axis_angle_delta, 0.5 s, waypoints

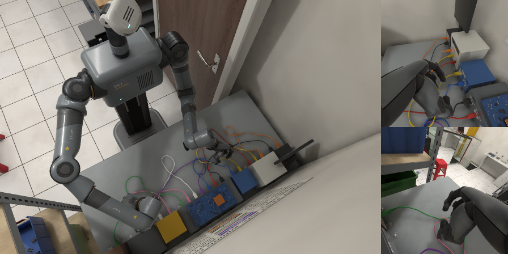R 530 -281 126, 15 -20 -97, -91 -41 -6, 10, tips 17 28 107, 26 65 109, 6 44 75, -13 40 66. L 564 209 150, 51 -21 -84, 8 -95 29, 20, tips 17 -21 107, 26 -72 109, 6 -44 75, -13 -40 67. Base. Camera 674 -149 1342, -26 25 -93, 53 84 7

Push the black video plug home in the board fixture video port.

done
